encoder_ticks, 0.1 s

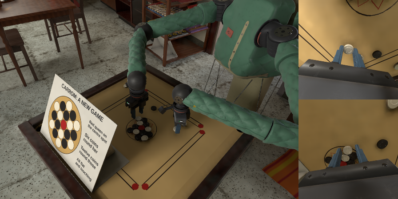R joints 80 8 -85 78 -101 91 -44, 822 175 30, 0 -1 -100, -92 -40 0, 42. L joints 65 62 -69 116 78 -94 28, 679 335 32, 0 0 -100, -40 -91 0, 30. Torso joints 459. Base. Camera 1082 918 819, -30 -69 -66, -92 38 2
2959,2142,1083,2940,897,3088,1547,42,2790,2751,1260,3373,2941,982,2370,30,459,0,0,2048

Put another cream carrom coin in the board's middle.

2964,2182,1086,2980,905,3094,1523,41,2803,2725,1261,3359,2944,968,2411,23,459,0,0,2048
